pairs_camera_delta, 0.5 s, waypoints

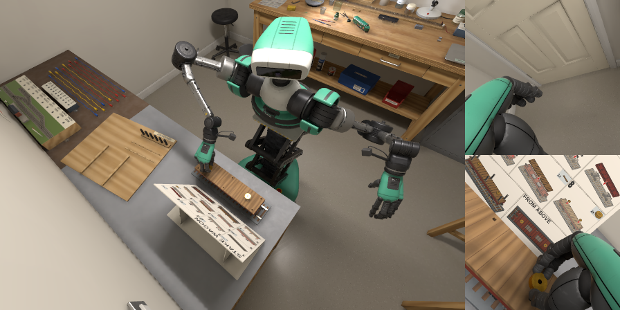R -108 57 1032, 4 58 81, -44 74 -51, 19, tips 15 30 124, 23 63 125, 6 63 125, -10 43 56, -22 42 51. L 519 167 810, 6 54 84, 25 -82 52, 96, tips 15 12 123, 21 -106 124, 4 -106 125, -13 -107 122, -28 -104 102. Base. Camera 1826, -5 -55 -84

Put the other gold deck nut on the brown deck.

R: position x=+0 y=+1 z=-2 rotation rx=+3.3 ry=+31.5 rz=+48.9 grip=-15 thumb thumb_x=+3 thumb_y=+10 thumb_z=-3 index index_x=-1 index_y=-5 index_z=-1 middle middle_x=+0 middle_y=-5 middle_z=-2 ring ring_x=-1 ring_y=+0 ring_z=+0 little little_x=+1 little_y=+0 little_z=+1 | L: position x=+1 y=+1 z=+0 rotation rx=+0.3 ry=+0.2 rz=+0.4 | base forward=+0 left=+0 turn_left=+0.0
